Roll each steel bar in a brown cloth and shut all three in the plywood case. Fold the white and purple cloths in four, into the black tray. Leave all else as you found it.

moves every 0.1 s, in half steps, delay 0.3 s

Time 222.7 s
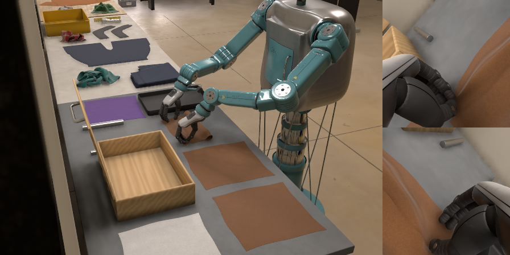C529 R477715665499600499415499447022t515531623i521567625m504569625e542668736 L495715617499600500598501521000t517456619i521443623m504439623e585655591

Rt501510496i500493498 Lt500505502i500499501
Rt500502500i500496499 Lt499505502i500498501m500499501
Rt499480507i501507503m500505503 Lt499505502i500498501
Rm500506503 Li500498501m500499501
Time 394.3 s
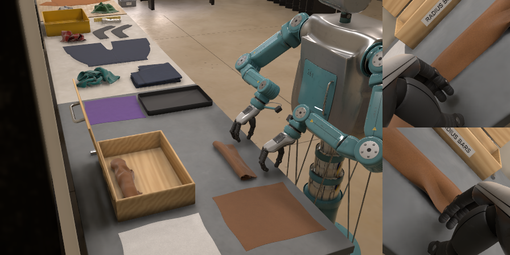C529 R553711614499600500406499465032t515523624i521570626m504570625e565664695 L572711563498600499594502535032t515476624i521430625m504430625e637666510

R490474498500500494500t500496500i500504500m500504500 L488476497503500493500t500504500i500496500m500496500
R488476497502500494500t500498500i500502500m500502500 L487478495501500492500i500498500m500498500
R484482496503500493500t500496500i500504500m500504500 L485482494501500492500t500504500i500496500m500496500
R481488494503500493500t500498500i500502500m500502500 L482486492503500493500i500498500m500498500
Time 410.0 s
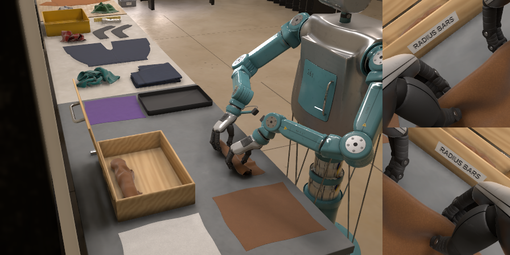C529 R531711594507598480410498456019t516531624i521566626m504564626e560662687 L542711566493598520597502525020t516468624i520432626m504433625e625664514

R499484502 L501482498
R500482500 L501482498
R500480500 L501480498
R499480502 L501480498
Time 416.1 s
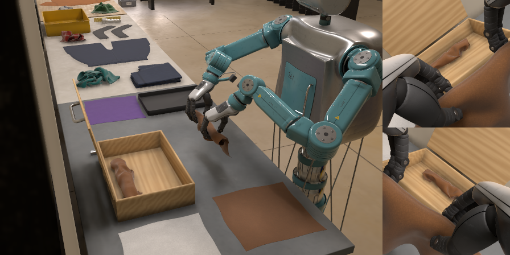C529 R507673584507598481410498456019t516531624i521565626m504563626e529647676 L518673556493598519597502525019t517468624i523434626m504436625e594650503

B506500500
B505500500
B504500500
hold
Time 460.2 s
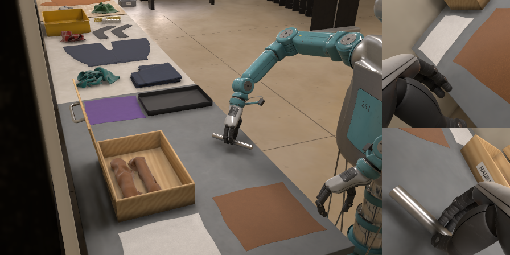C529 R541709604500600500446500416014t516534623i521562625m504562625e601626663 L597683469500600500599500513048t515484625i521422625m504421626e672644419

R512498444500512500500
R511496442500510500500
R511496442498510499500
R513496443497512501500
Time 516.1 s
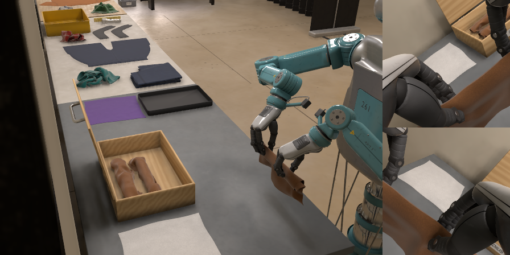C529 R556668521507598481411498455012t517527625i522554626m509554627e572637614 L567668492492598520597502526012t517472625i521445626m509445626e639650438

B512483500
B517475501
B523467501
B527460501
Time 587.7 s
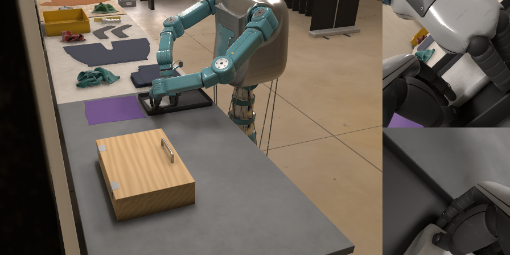C529 R477712699491596526533527410011t515534624i521560625m504561625e478641776 L457712691490596525534527410012t515466624i521440625m504439625e534652653

R506486485494500498500t500496500i500504500m500506500 L506486485496500498500t500504500
R505482487493500497500t500496500i500504500m500506500 L505484487494500498500t500504500i500497500m500497500
R505478489490500498500m500506501 L505480489491500496500
R502474490488500497500t500497500i500502500m500505501 L505474489487500495500t500503500i500497500m500497500
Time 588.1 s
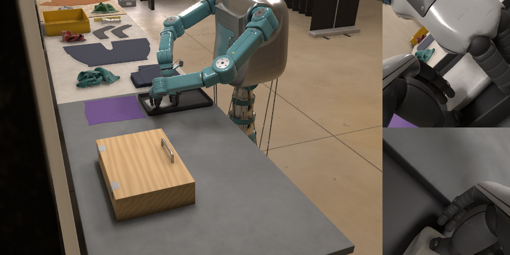C529 R478710697491597524534526409024t515528625i521566625m504566625e478640775 L457710689491597524534525409025t515473624i521433625m504433625e535651650

R503470493487500495500m500501500 L504468491487500495500
R503464493487500495500t500497500i500502500 L501464492487500495500t500502500i500497500m500497500
R503460493487500495500t500498500 L500460494487502495500
R502466494489500495500 L502466494489500495500i500499500m500499500
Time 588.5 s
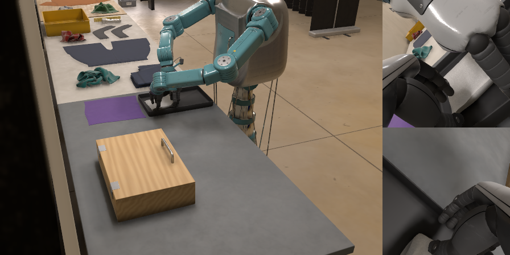C529 R479705694494598517534518408033t515524625i521570625m504573626e476639777 L459705686494598517534518408031t515476624i521430625m504430625e535646647

L503482497494500498500
L501496498
hold
hold
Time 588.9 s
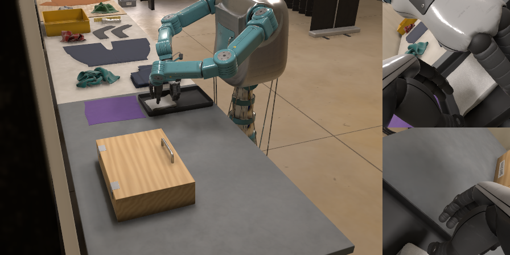C529 R479698692497600509534509407035t515522624i521572625m504572625e475639780 L459699684497600509535509407035t515478624i521428625m504428625e535642645

R491486522498510499500 L499486497498490499500
R482474542496520500500 L496474494496478498500e511478479
R478468552496526500500 L494468493496474498500
R478472552496526498500 L494472493497474497500
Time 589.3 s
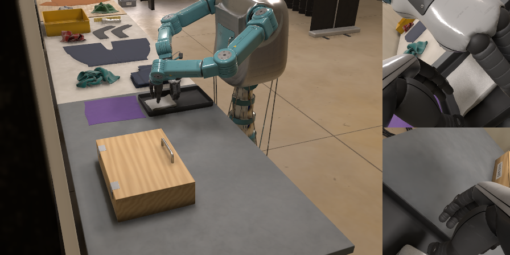C529 R479698692497600508534509407035t515522624i521572625m504572625e475639781 L459698684497600508535509407035t515478624i521428625m504428625e535642644

R476474551496526498500 L492474492497474497500
R475476550496526498500 L492474494496474498500
R475476550494526498500 L489476495496474498500
R475478550496526498500 L489480495496474498500
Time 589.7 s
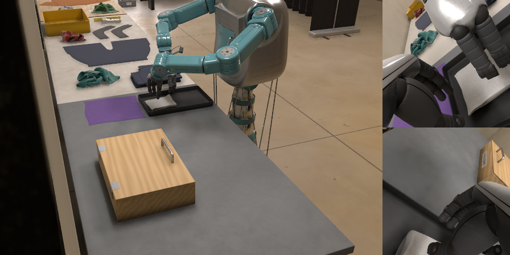C529 R475691703499600505516505401035t515522624i521572625m504572625e468636798 L458692682498600505552505415035t515478624i521428625m504428625e537637640

R470482550498528499500 L486482496496472498500
R465484548497532501500 L486484498498468499500
R456486547497534501500 L483484499500466500500
R450486546500534500500e500486546 L482484501500466500500
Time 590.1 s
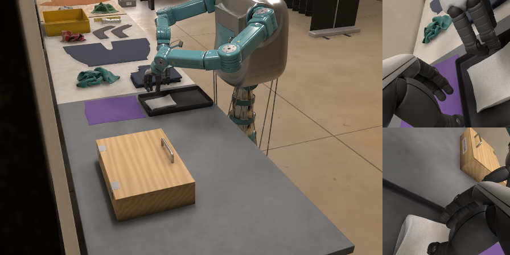C529 R469687714500600502496502400035t515522624i521572625m504572625e467634811 L456687681498600502568502427035t515478624i521428625m504428625e538633638

R445486544500534500500 L479484504500466500500
R441486542499532502500 L476486505500466500500e487484505
R438490539497532501500 L478490506500466500500
R437490536497534501500 L475490507500466500500
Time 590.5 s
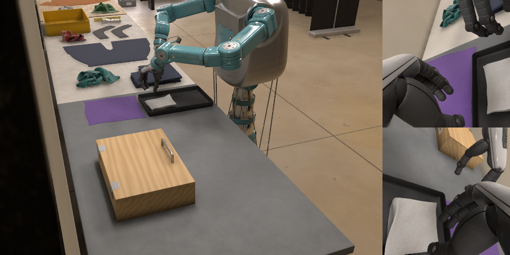C529 R461684723500600500474500403035t515522624i521572625m504572625e467633819 L453684681499600501582502443035t515478624i521428625m504428625e538631638

R439494533500534500500 L475494507500466500500
R442496530500534500500 L475494507500468500500
R443498526499532502500 L477498508500468500500
R445500522499530502500 L475500507499470502500
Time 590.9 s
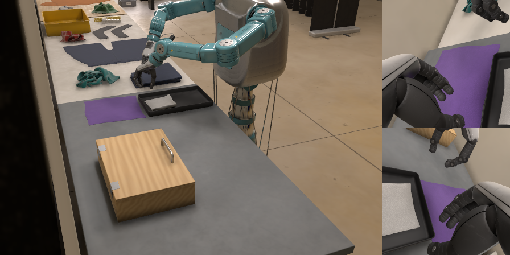C529 R448681731499600499451499413035t515522624i521572625m504572625e467632826 L448681682499600501594501465035t515478624i521428625m504428625e534629639

R444500520500530500500 L475500509499470502500
R445500518500532500500 L474500511500470500500
R444498515499532502500e495494487 L475500513500470500500
R443500513499530502500 L475500513500470500500
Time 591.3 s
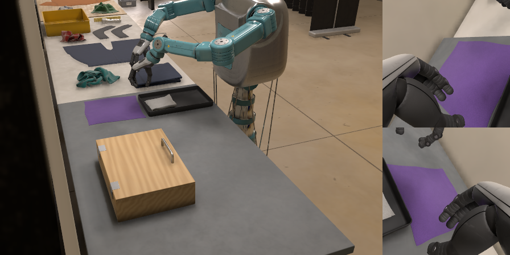C529 R434681737499600499430498428035t515522624i521572625m504572625e468632827 L442681684498600500600502491035t515478624i521428625m504428625e529629645

R443500511502530501500 L472500514500470500500e470494535
R442500508502530501500 L472500514498472499500
R441498506500530500500 L471500516497472501500
R446500505499528502500 L474500515499472502500
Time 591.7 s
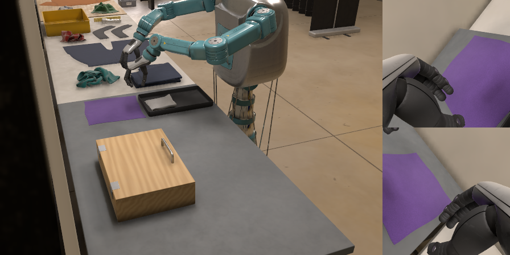C529 R423681740499600499417498444035t515522624i521572625m504572625e467631825 L437681686498600500599502511035t515478624i521428625m504428625e524630650

R467500501499518502500 L483500510500482500500
R489500500
hold
hold
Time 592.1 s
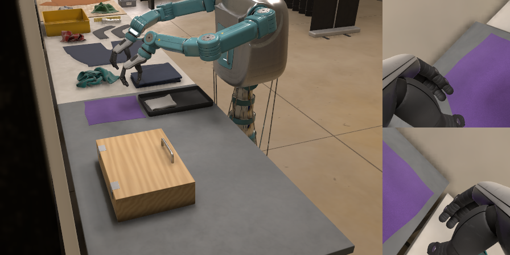C529 R411681742499600499407499464035t515522624i521572625m504572625e466631818 L431681690498600500595502531035t515478624i521428625m504428625e518629658

hold
B502504498
B508514494
B515527489
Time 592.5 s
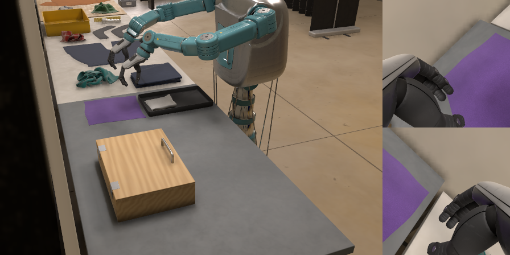C529 R410680742498600499406498466035t515522624i521572625m504572625e466631817 L430681690499600499594501534035t515478624i521428625m504428625e517629660

B522538485
B525543482
B525542482
B520536485
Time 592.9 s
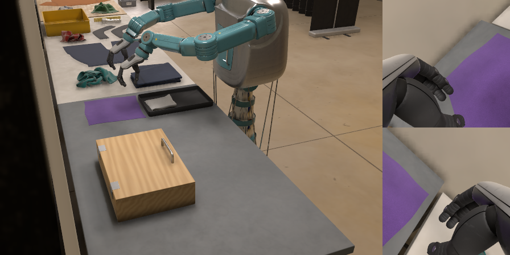C529 R408680739498600499405498468035t515522624i521572625m504572625e466631812 L428680686499600499595502532035t515478624i521428625m504428625e514629654

B514524490
B506510496
hold
hold
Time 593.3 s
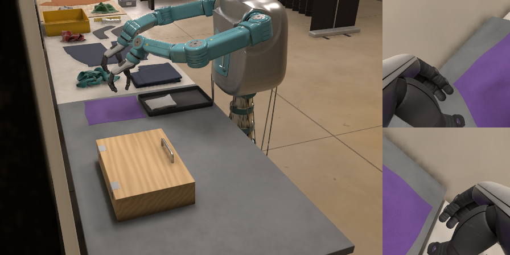C529 R403681725498600499404498473035t515522624i521572625m504572625e465631796 L420681672499600500596501527035t515478624i521428625m504428625e504629636

hold
hold
hold
hold
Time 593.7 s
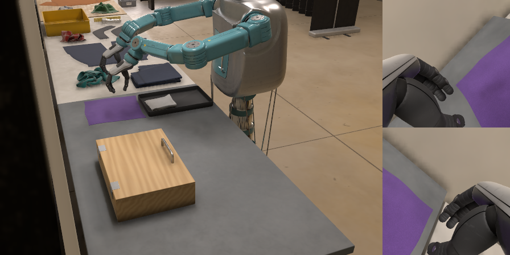C529 R403680724498600499404498474035t515522624i521572625m504572625e465631794 L419680671499600499596502526035t515478624i521428625m504428625e503629634

R496526500 L496526498
R490554498 L491554496
R486566496 L487566495
R488560497 L488560497
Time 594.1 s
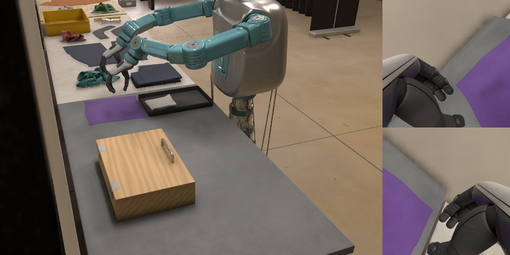C529 R403681724498600499404498474035t515522624i521572625m504572625e465631794 L419681671499600499596502526035t515478624i521428625m504428625e503629634

R490554498 L490554498
R491550496 L493552497
R490548498 L491548496
R492546499500500500500 L491544496
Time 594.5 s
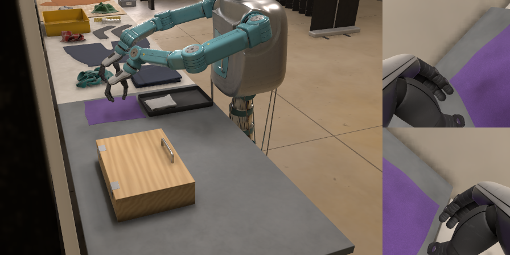C529 R400694723499600499404499474035t515522624i521572625m504572625e466638790 L417694670499600500596501526035t515478624i521428625m504428625e503636639

R494542500 L493540497
R494536498 L494538498500502500500
R494532498 L494532498
R494530498 L496528498
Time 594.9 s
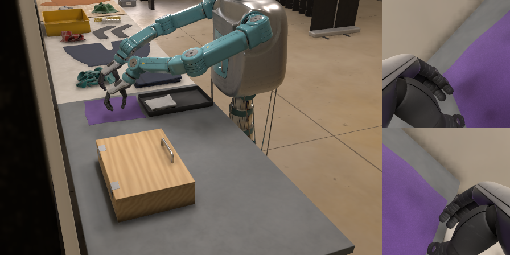C529 R398703723499600499404499474035t515522624i521572625m504572625e467641787 L415703669499600500596501526035t515478624i521428625m504428625e503640642

R496526500 L496524498
R497522501 L498522499
R498518499e500500489 L498518499
R498514499 L497516501
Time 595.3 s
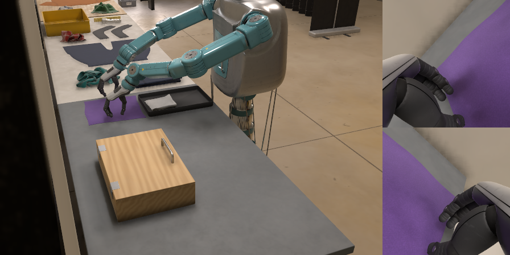C529 R397710723499600499404499474035t515522624i521572625m504572625e468644783 L414710669499600500597501525035t515478624i521428625m504428625e503643646

R498510499 L497512501
R500510500 L500508500
Lt501500500
R500504500501500498500
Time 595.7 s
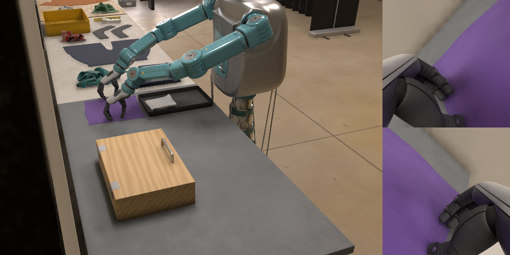C529 R397714722499600499404498474035t515522624i521572625m504572625e469645781 L413714669499600500597501525035t515478624i521428625m504428625e503645649

Rt501500500
hold
R500504500
Rt501503500i500498500 Lt501498500i500501500m500501500
